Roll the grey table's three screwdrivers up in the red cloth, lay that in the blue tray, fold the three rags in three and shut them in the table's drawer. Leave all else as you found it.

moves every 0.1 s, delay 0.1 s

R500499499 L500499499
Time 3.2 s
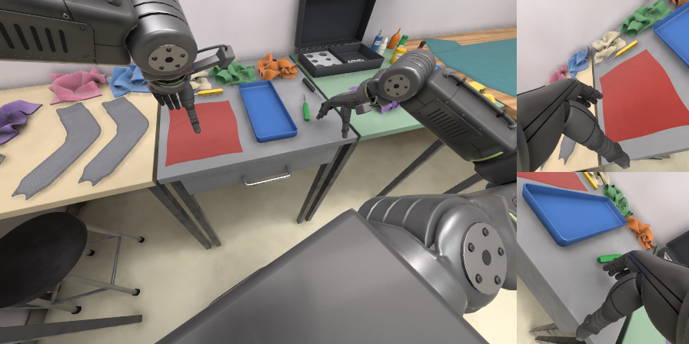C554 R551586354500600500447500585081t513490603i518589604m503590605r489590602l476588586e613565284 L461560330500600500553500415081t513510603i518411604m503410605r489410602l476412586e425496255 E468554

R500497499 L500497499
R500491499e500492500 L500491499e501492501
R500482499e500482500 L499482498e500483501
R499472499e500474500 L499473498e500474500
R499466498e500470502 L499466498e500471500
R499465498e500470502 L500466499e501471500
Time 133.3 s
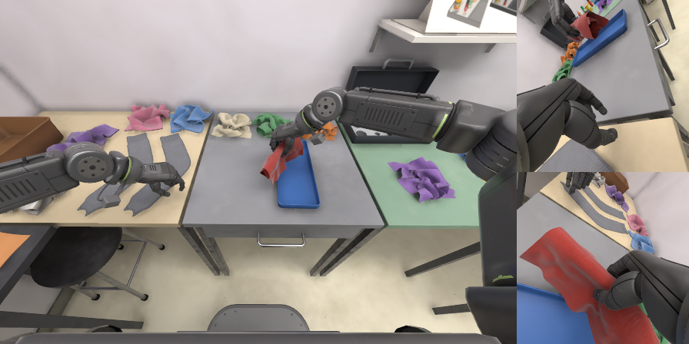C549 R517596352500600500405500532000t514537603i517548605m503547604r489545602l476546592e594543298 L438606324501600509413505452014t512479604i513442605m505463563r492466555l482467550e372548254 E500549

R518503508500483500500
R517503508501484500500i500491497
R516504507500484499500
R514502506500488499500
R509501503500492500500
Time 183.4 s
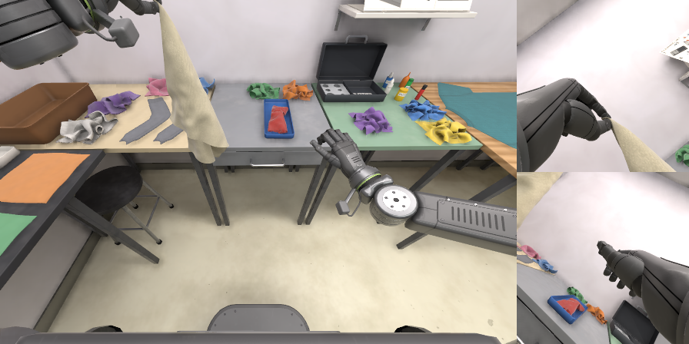C549 R541583340466557575476418552000t554580567i520568588m504570593r489566589l473558576e624559259 L456510351519553583488585448000t512465603i514457604m505462552r491464547l482465543e381526267 E500549

hold
hold
hold
hold
hold
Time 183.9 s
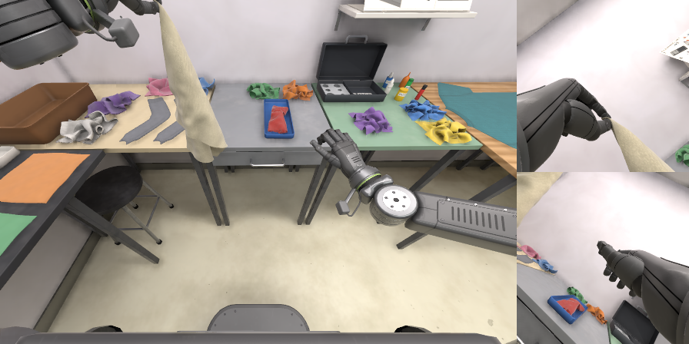C549 R541583340466557575476418552000t554580567i520568588m504570593r489566589l473558576e624559259 L456510351519553583488585448000t512465603i514457604m505462552r491464547l482465543e381526267 E500549

hold
hold
hold
hold
hold
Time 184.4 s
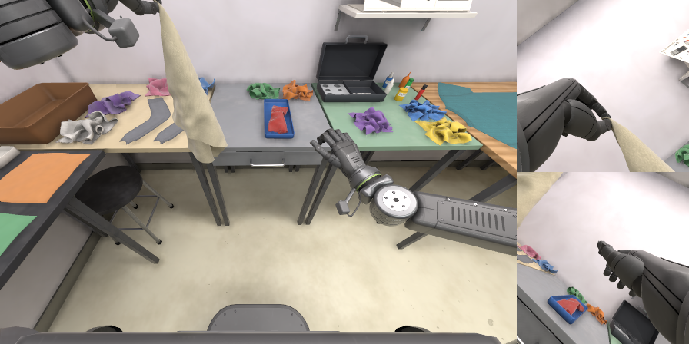C549 R541583340466557575476418552000t554580567i520568588m504570593r489566589l473558576e624559259 L456510351519553583488585448000t512465603i514457604m505462552r491464547l482465543e381526267 E500549

hold
hold
hold
hold
hold
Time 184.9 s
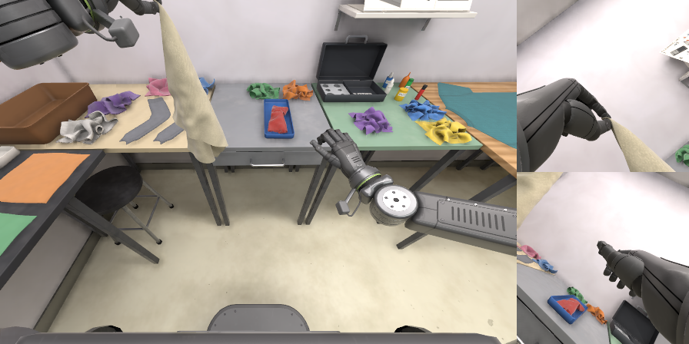C549 R541583340466557575476418552000t554580567i520568588m504570593r489566589l473558576e624559259 L456510351519553583488585448000t512465603i514457604m505462552r491464547l482465543e381526267 E500549

hold
hold
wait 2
R492513504501503500500
R484528509502505501500
R476541514504507501500
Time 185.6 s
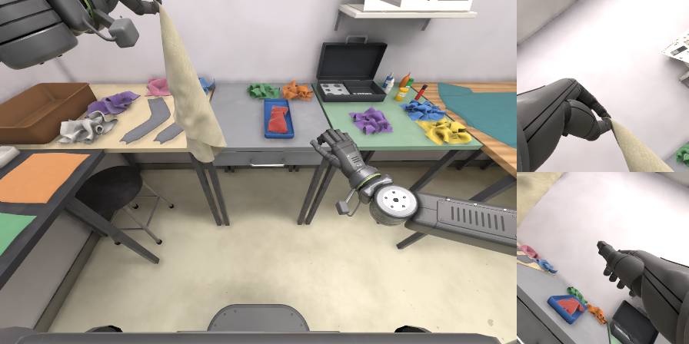C549 R540584341467557575476418552000t554580567i520568588m504570593r489566589l473558576e624559260 L456510351519553583488585449000t512465603i514457604m505462552r491464547l482465543e381526267 E500549

R473546517504508501500
R471548519505509501500
R470549520505510502500
R470549522505510502500e454542539
R470549524505511502500e451546531
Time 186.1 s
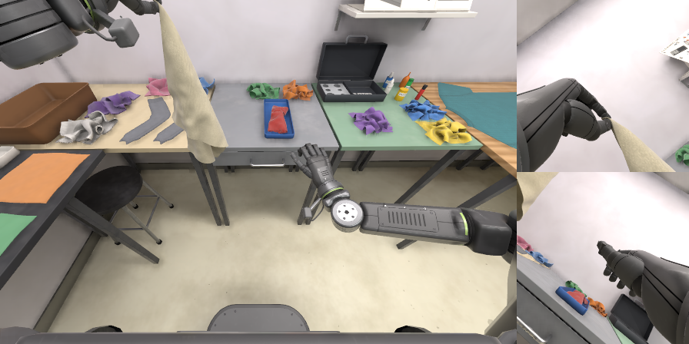C549 R530602348475552581484415550000t554580567i520568588m504570593r489566589l473558576e612573276 L456510351519553583488585448000t512465603i514457604m505462552r491464547l482465543e381526266 E500549

R470548527505511501500e449553519
R470548530505511501500e446557510
R470548533505510501500e441556504
R470548535505510501500e435548505
R471545537505510500500e431538507
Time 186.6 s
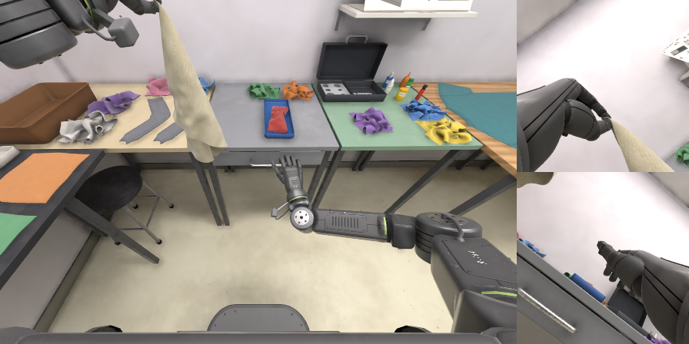C549 R518621360486545588493411545000t554580567i520568588m504570593r489566589l473558576e592594285 L456510351519553583488585448000t512465603i514457604m505462552r491464547l482465543e381526266 E500549

R473541537505510500500e428532505
R478535535505509500500e430523504
R484529531504508500500
R491522526
R495516522501503500500
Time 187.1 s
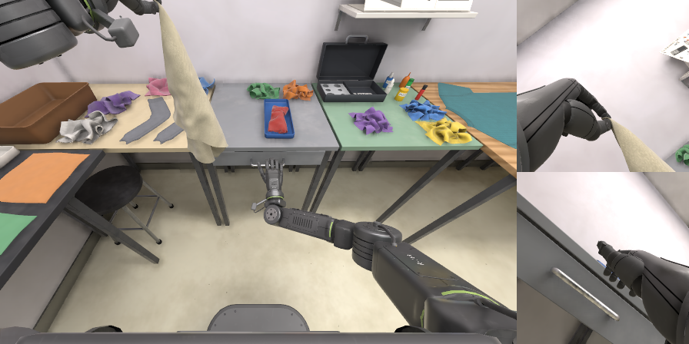C549 R508638375497538592499408538000t554580567i520568588m504570593r489566589l473558576e564607286 L456510351519553583488585448000t512465603i514457604m505462552r491464547l482465543e381526266 E500549

R498510519
R500507516
R500504510
R501501505
hold
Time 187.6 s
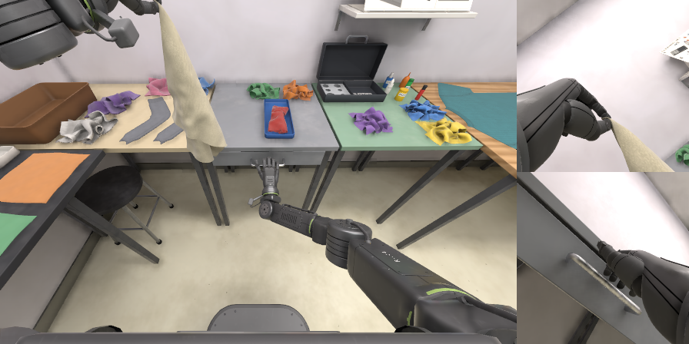C549 R507643382499537593500407537000t554580567i520568588m504570593r489566589l473558576e550606288 L456510351519553583488585448000t512465603i514457604m505462552r491464547l482465543e381526266 E500549

hold
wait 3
R502499499
hold
hold
hold
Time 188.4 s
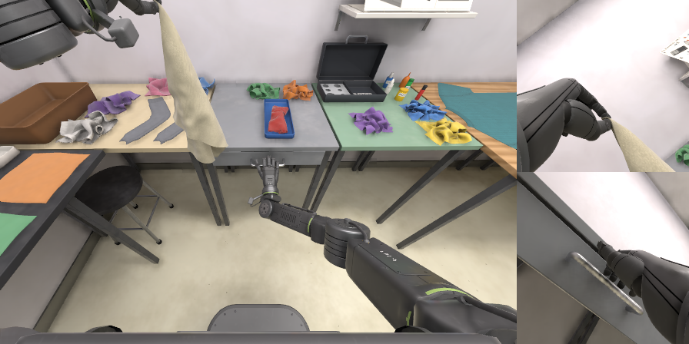C549 R507643383499538593500407538000t554580567i520568588m504570593r489566589l473558576e550606288 L456510351519553583488585448000t512465603i514457604m505462552r491464547l482465543e381526266 E500549

R501499501500495500500
R500500502500489500500
R500500503500483500500
R500501503500481500500
R501502502500482500500
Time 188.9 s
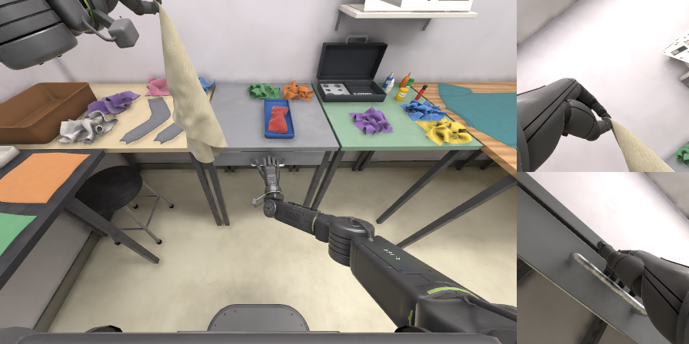C549 R506643384488538592495407537000t554580567i520568588m504570593r489566589l473558576e553605289 L456510351519553583488585448000t512465603i514457604m505462552r491464547l482465543e381526266 E500549

R501504501500486500500
R501507501500491501500
R501510500
R501511500
R500511499
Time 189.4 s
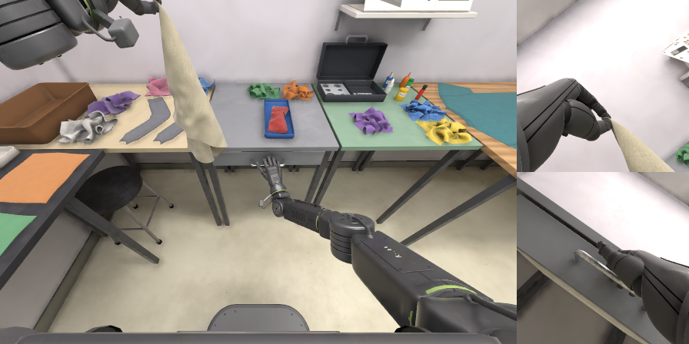C549 R506646385474537589490407536000t554580567i520568588m504570593r489566589l473558576e553604290 L456510351519553583488585448000t512465603i514457604m505462552r491464547l482465543e381526266 E500549

R500508499
hold
hold
Rl500499500
R501499498
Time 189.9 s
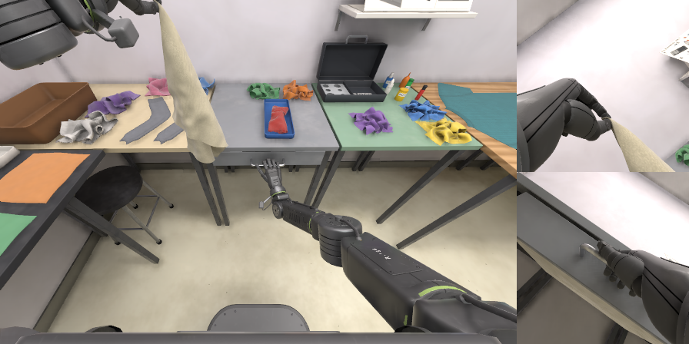C549 R506649385474538589490407536000t554580567i520568588m504570593r489566589l473558576e547605289 L456510351519553583488585449000t512465603i514457604m505462552r491464547l482465543e381526266 E500549

hold
hold
hold
R501499494
R501499490
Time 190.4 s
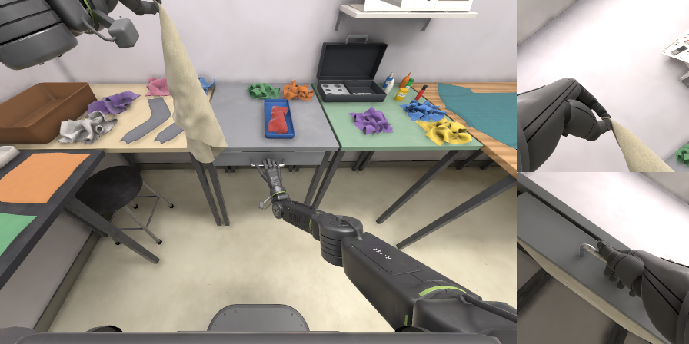C549 R506649385474538589489407536000t554580567i520568588m504570593r489566589l473558576e547605289 L456510351519553583488585448000t512465603i514457604m505462552r491464547l482465543e381526266 E500549

R501499486
R501499482
R501500479l501497500
R501500476l501496499e520504495
R501500476
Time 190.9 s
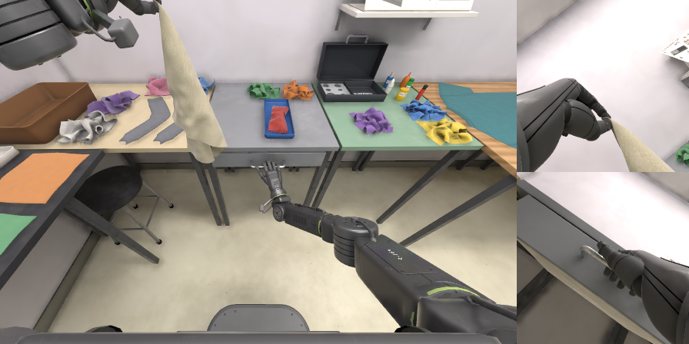C549 R506649380473539588489408537000t554580567i520568589m504570593r489566589l473560577e555605288 L456510351519553583488585448000t512465603i514457604m505462552r491464547l482465543e381526266 E500549

R501500476l501495499
R501500476l501495499
R501500476i500500499
R501500476l501495498
R501500477
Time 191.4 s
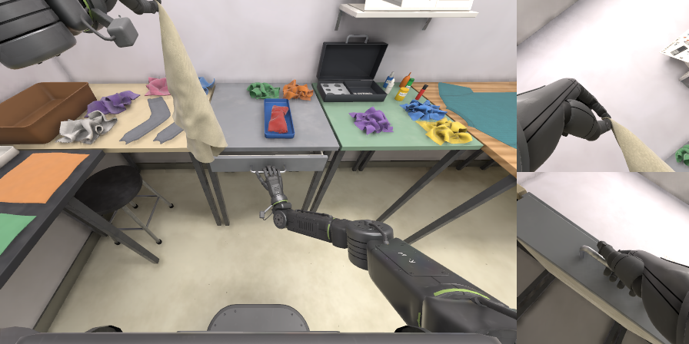C549 R506649373473539588488408538000t554580567i519568588m504570593r489566589l473559577e563606287 L456510351519553583488585448000t512465603i514457604m505462552r491464547l482465543e381526266 E500549

R501500479
R500500480
Ri500499500l502496498
R501500489
hold
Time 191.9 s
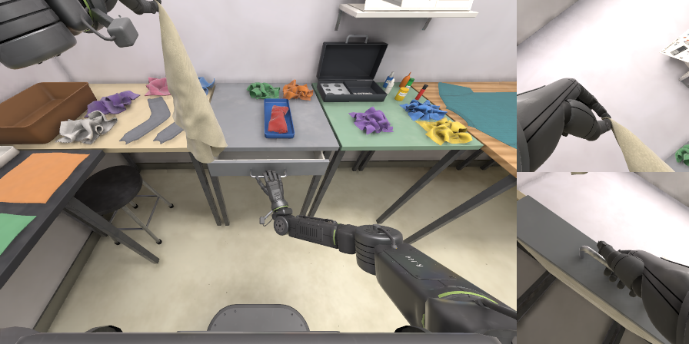C549 R506649368473539588488408538000t554580567i519567588m504570593r489566589l473558576e568607284 L456510351519553583488585448000t512465603i514457604m505462552r491464547l482465543e381526266 E500549

Rl501496499
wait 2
R500500488
R500500483i500501500
R500501478l501497500
R500501476e505504493
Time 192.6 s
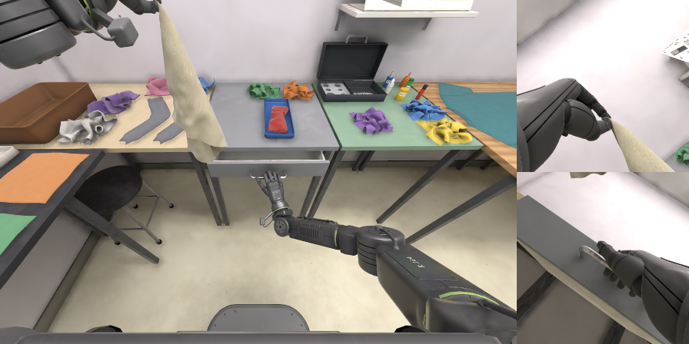C549 R506648366473539588489408538000t554580567i519567588m504570593r489566589l474557576e569607284 L456510351519553583488585448000t512465603i514457604m505462552r491464547l482465543e381526266 E500549

R500501476
R500500476
R500500476l500496499
R500501476
R500501476
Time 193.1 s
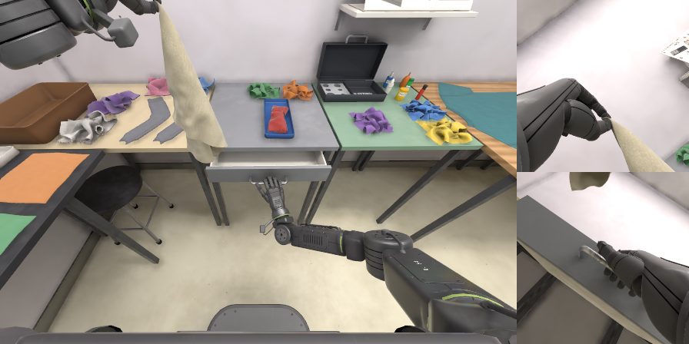C549 R506649359473539588489408538000t554580567i519568588m504570593r489566589l473558577e573608281 L456510351519553583488585448000t512465603i514457604m505462552r491464547l482465543e381526266 E500549

R500501476
R501501476i500499499e505509485
R500501477e504510484
R500501482l502496498e502509486
R500500487
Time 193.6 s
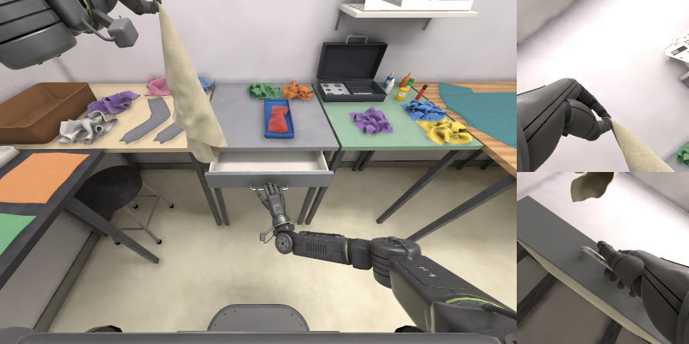C549 R506649352473539588488408538000t554580567i519568588m504570593r489566589l473558577e576610277 L456510351519553583488585448000t512465603i514457604m505462552r491464547l482465543e381526266 E500549

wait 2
R500501494l501497499
hold
R500501491
R500501487
R500501482i500500501e501508488
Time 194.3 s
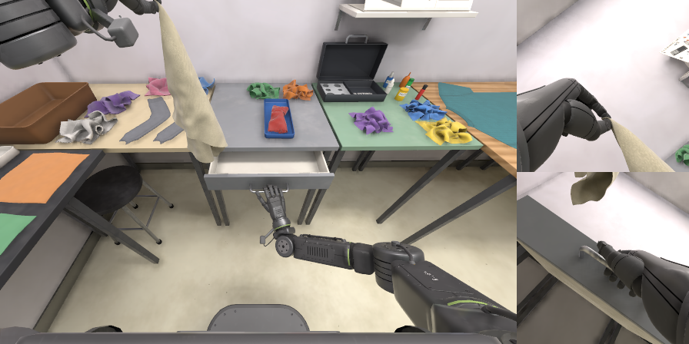C549 R506649350473539588489408538000t554580567i519567588m504570593r489566589l474558576e577611276 L456510351519553583488585448000t512465603i514457604m505462552r491464547l482465543e381526266 E500549

R500500480e501509484
R500501479e501509484
R500500479
R500501478
R500501478i500499499
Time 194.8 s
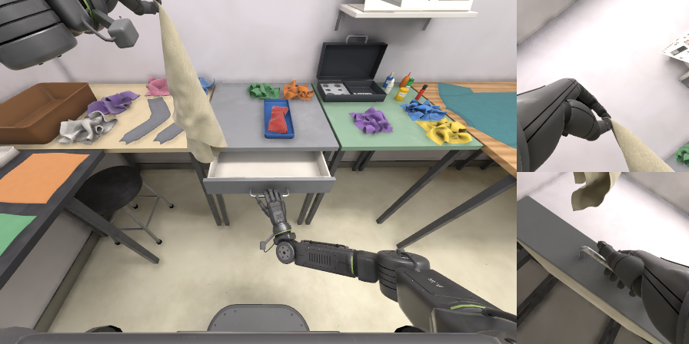C549 R506649344473539588489408538000t554580567i519568589m504570593r489566589l473558576e579613272 L456510351519553583488585448000t512465603i514457604m505462552r491464547l482465543e381526266 E500549

R500501481e500508487
hold
hold
hold
hold
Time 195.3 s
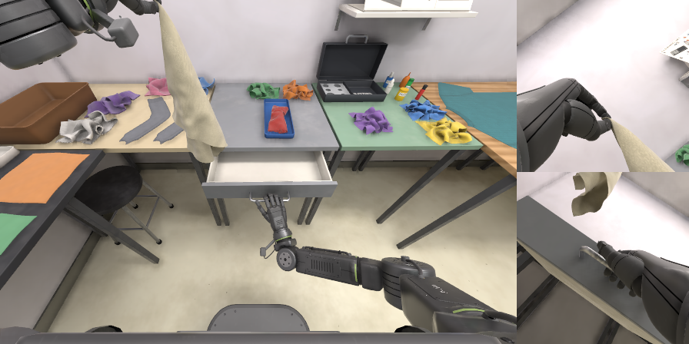C549 R506649340473539588489408537000t554580567i519567588m504570593r489566589l473558576e581614268 L456510351519553583488585448000t512465603i514457604m505462552r491464547l482465543e381526266 E500549

R499501490
R500500486l501497500e498506489
R500501482e499508485
R500501481e499509483
R499501481
R500501482i501500500l501496499
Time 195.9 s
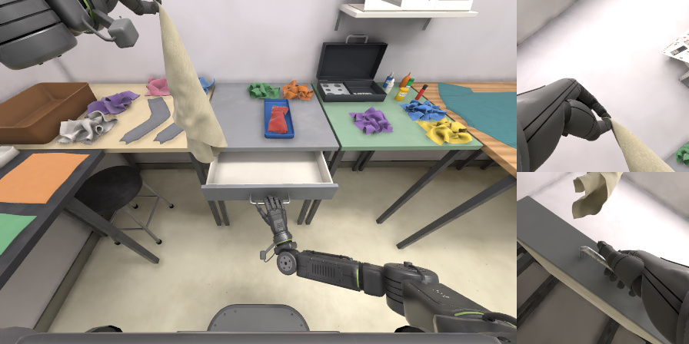C549 R506649337473539588489408538000t554580567i519567588m504570593r489566589l473558577e581615265 L456510351519553583488585448000t512465603i514457604m505462552r491464547l482465543e381526266 E500549

R499500485
hold
Rl501496498
hold
Rl501496498
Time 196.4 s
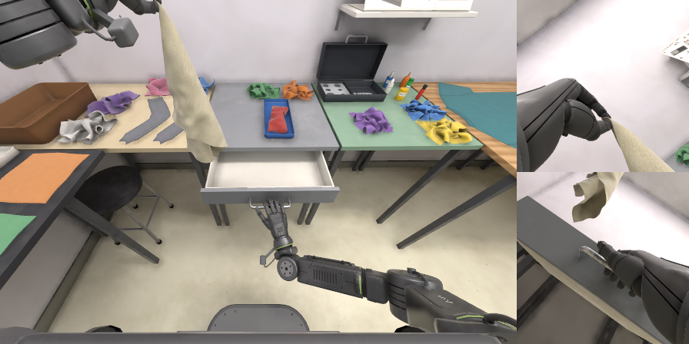C549 R506648334473539588489408537000t554580567i520568588m504570593r489566589l473558576e582616263 L456510351519553583488585448000t512465603i514457604m505462552r491464547l482465543e381526266 E500549

hold
R500501492i499500500
R500501487
R500501483
R500501480l501496499
R500501481i500500499e498506487
hold
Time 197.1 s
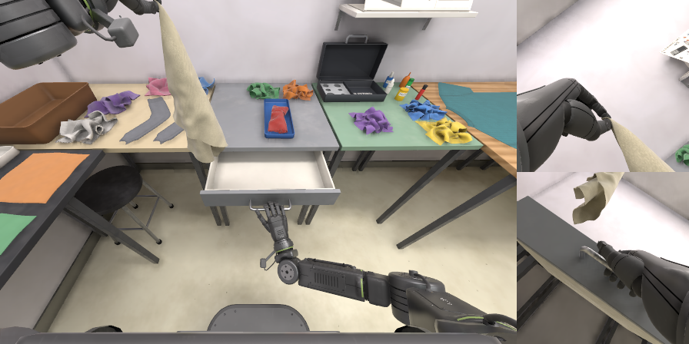C549 R506648331473539588489408538000t554580567i519568588m504570593r489566589l473558576e583616261 L456510351519553583488585448000t512465603i514457604m505462552r491464547l482465543e381526266 E500549

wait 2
Rl501496500
hold
R500500493i501499500
R499501489
R500501485e498506488
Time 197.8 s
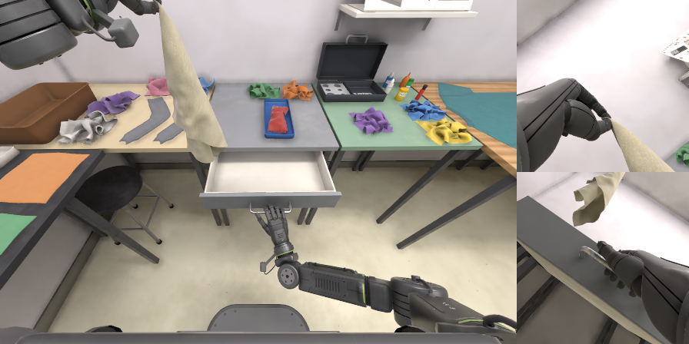C549 R506649329473539588489408537000t554580567i519568588m504570593r489566589l473558577e583617259 L456510351519553583488585448000t512465603i514457604m505462552r491464547l482465543e381526266 E500549

R499501481e498507483
R500501480l502496498e498507482
R500501483
hold
hold
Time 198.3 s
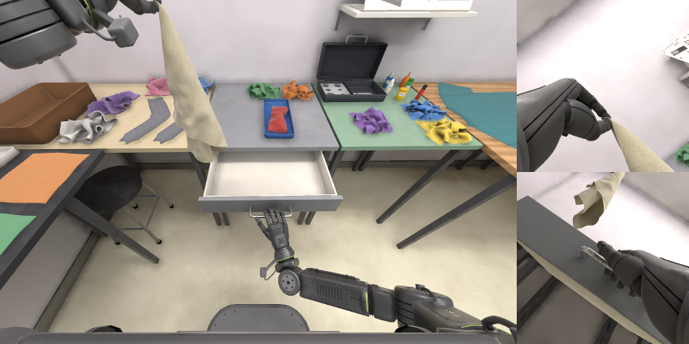C549 R506649324473539588489408538000t554580567i520568588m504570593r489566589l473557576e584618255 L456510351519553583488585448000t512465603i514457604m505462552r491464547l482465543e381526266 E500549

Ri500499500l501497499
Ri499499500
hold
R499501492
R499501487
R499501483
R499501480
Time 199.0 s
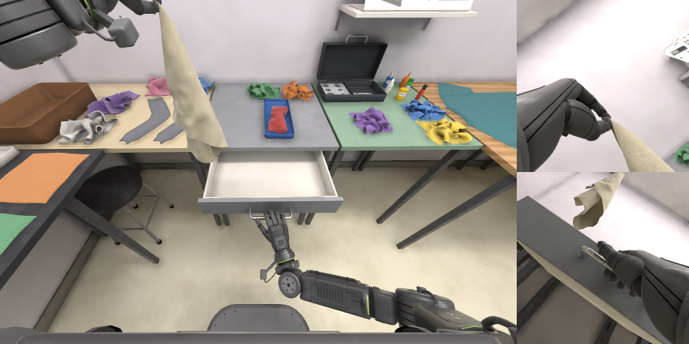C549 R506649323473539588489408537000t554580567i519567588m504570593r489566589l473558576e584618254 L456510351519553583488585448000t512465603i514457604m505462552r491464547l482465543e381526266 E500549

R499501481e497505486
Ri501500500
Rl501496499
L500499498
hold
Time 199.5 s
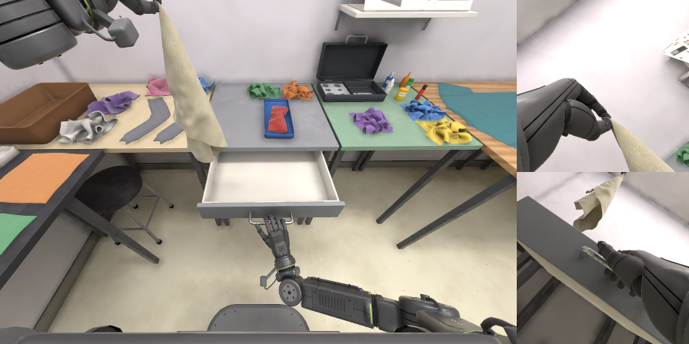C549 R506649319473539588489408537000t554580567i519568588m504570593r489566589l473558576e585619251 L456510351519553583488585448000t512465603i514457604m505462552r491464547l482465543e381526266 E500549

hold
R499501489
R499501484
R499501480i500500499
R499501480e498504485
R499501483
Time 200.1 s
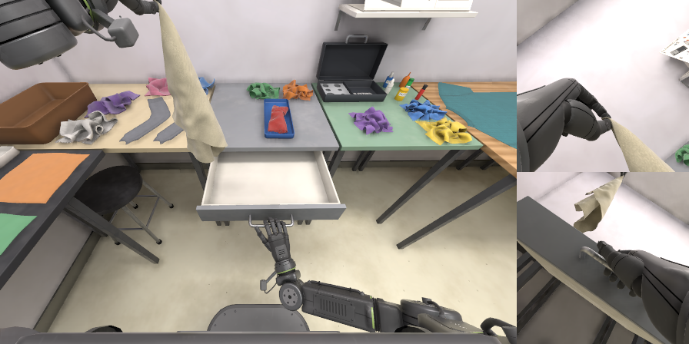C549 R506649316473539588489408537000t554580567i520568588m504570593r489566589l473558576e585619249 L456510351519553583488585448000t512465603i514457604m505462552r491464547l482465543e381526266 E500549

hold
hold
hold
hold
R499501490i500499500
R499501485l502495499e497503487
